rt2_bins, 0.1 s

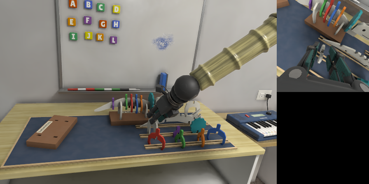R 791 -173 114, 64 0 -77, 0 -100 0, 32. Base. Camera 186 316 485, 79 -51 -33, -52 -85 8

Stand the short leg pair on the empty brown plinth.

0 131 128 119 128 128 128 182 128 128 128
